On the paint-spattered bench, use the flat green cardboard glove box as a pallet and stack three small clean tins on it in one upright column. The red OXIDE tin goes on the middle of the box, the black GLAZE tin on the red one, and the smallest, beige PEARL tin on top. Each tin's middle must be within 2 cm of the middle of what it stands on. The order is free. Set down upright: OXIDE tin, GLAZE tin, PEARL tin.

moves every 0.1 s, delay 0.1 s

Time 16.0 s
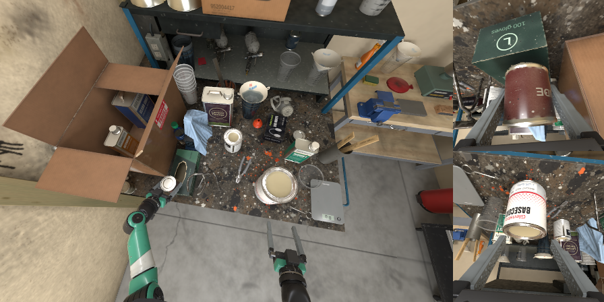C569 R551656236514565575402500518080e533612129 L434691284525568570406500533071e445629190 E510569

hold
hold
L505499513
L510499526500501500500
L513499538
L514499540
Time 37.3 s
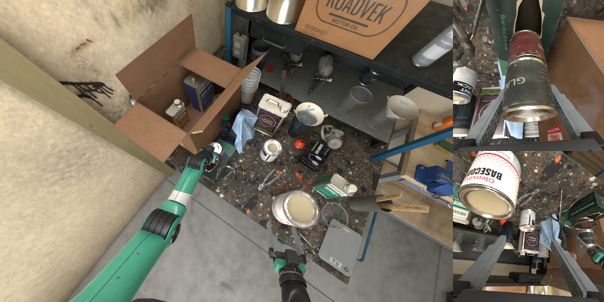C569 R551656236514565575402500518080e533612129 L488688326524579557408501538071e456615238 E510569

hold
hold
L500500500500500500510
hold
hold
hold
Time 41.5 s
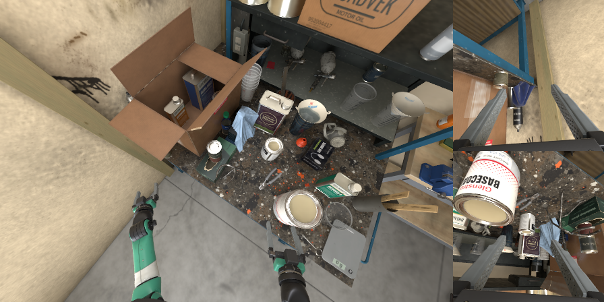C569 R551658236514565575402500518080e533612130 L401695275465564568412501453080e448629184 E510569

R500527500e500527500 L500527500e500527500
R500524500e500527500 L500524500e500527499
R500518500e500524500 L500518500e501524497
hold
hold
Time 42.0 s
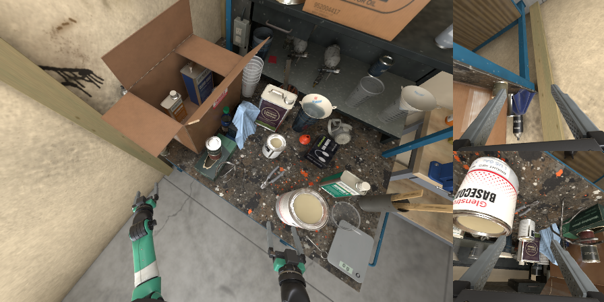C569 R551657236514564575402500518080e533611129 L401694275465564568412501453080e448628184 E510569

R500500500
hold
hold
B503500500
B512499500
B526497500
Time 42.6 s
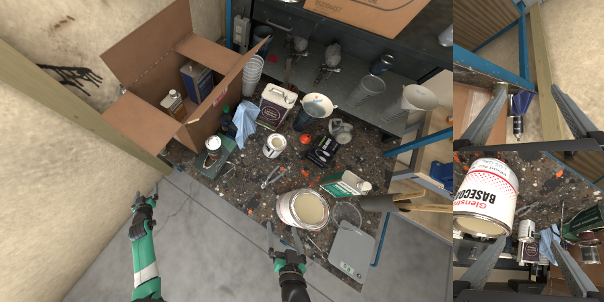C569 R551657236514565575402500518080e533612129 L401694275465564568412501453080e448629183 E510569

B540496500
B552495500
B559495500
L500500501 B562494500
B559494500
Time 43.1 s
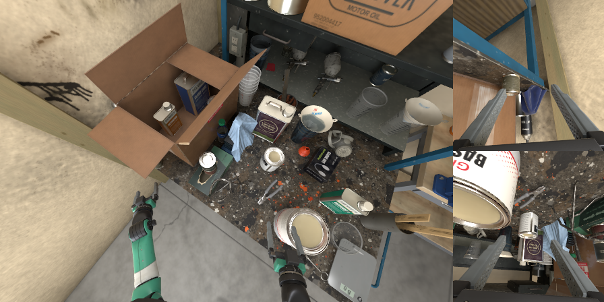C569 R551657236514564575402500518080e533612129 L401694275465564568411501453080e448629184 E510569

B552495501
B541496501
B528498500
B513499500
hold
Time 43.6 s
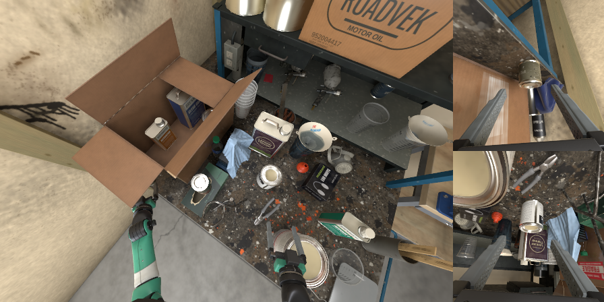C569 R552657236514564575402500518080e533612129 L401694275465564568412501453080e448629183 E510569

hold
hold
hold
hold
L496510507
L492520514
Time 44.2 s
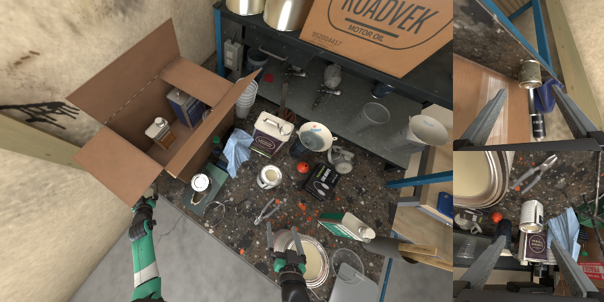C569 R551657236514565575402500518080e533612129 L401694275465564568412501453080e448629184 E510569

L487527523
L485529527
L484528529
L485525529
L487521525
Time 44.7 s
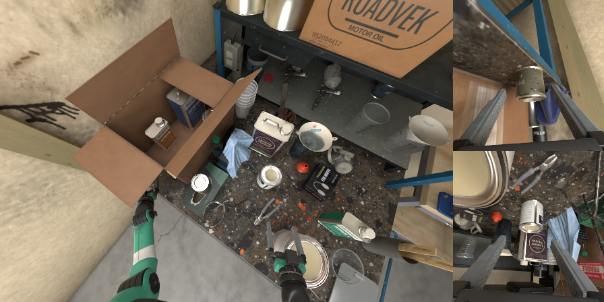C569 R551657236514565575402500518080e533612129 L396705285465564568412501453080e441630197 E510569

L489518521
L491514516
L493510512
L496506507
hold
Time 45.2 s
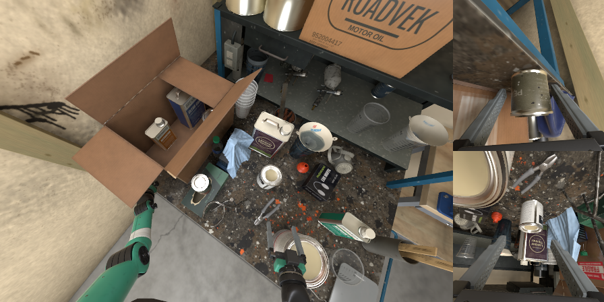C569 R551657236514565575402500518080e533612129 L391712294465564568412501453080e432626216 E510569

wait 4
L500500499500500500460
L500500500500500500460
L500500500500500500460
hold
hold
hold
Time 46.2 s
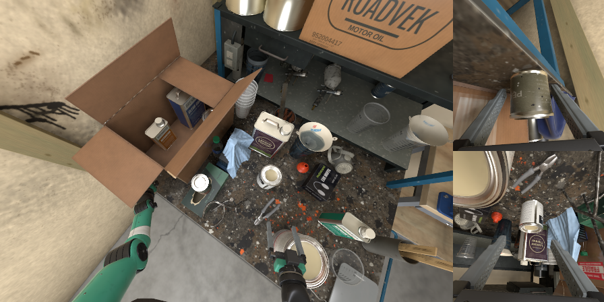C569 R551657236514565575402500518080e533612129 L391712294465564568412501453080e431626217 E510569

hold
L500500500500500500460
L500500500500500500490
L500500500500500500490
L500498500500500500490
L502488500
L506476499
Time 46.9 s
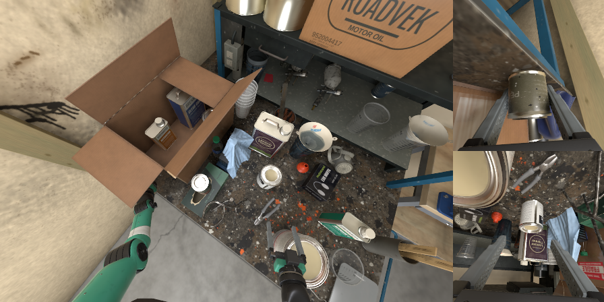C569 R551657236514565575402500518080e533612129 L391712294465564568412501453059e431626217 E510569

L517465493500503500500
L530460484500505500500
L543463476501508500500
L552469472501511500500
L558475470502513500500
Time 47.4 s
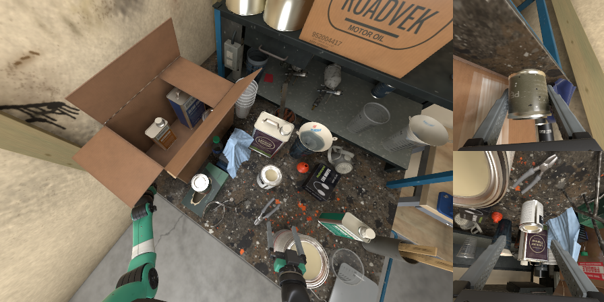C569 R552657236514565575402500518080e533612129 L400700289468565569410501457059e441630198 E510569

L560478469501515500500
L561479469501516500500
L562479470501518500500
L560480472501519500500
L558481474501520500500
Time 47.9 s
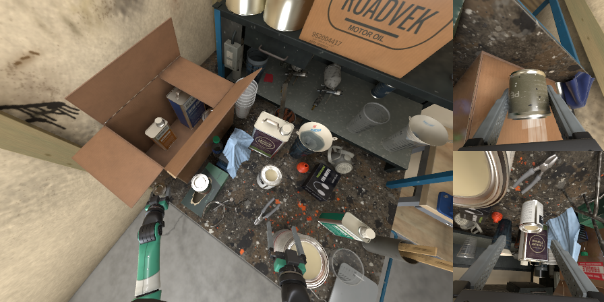C569 R552657236514565575402500518080e533612129 L426689274484565574402500479059e447626171 E510569

L551484477501519499500
L545486480501517499500
L536489484501514499500
L528491488500512500500
L518494493
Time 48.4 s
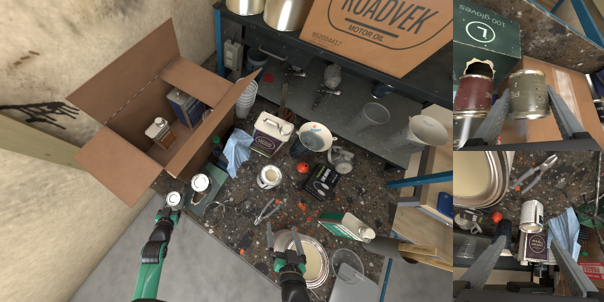C569 R551657236514565575402500518080e533612129 L445683265502564576400501503059e441621160 E510569

L510497497
hold
hold
hold
hold
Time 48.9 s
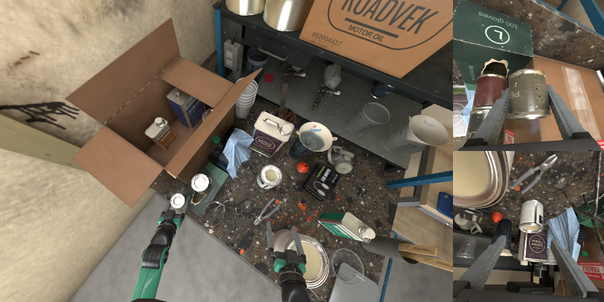C569 R551657236514565575402500518080e533612129 L449682264506565576400501508059e439621160 E510569

hold
hold
L499500499
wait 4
R500498500 L500498500
R500492500e500493500 L500492500e501492499
R500484500e500484500 L500483500e501483499
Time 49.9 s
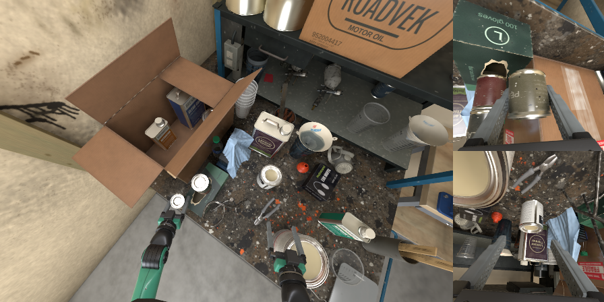C569 R551656236514565575402500518080e533612129 L448682264506565576400501507059e440621159 E510569

R500475500e500476500 L500474500e501475499
R500469500e500473500 L500468500e501472498
R500469500e500473500 L500468500e501472498
R500470500e500473500 L500470500e501473498
R500473500e500474500 L500473500e501473499
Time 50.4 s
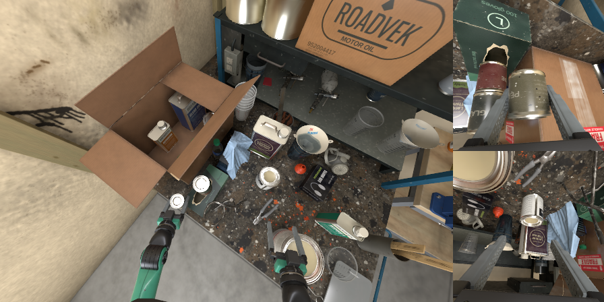C569 R551655236514565575402500518080e533612129 L448680264506565576400501508059e440621159 E510569

R500475500e500474500 L501475500e501474500
R500482500e500475500 L500482500e501476501
L500490500
hold
hold
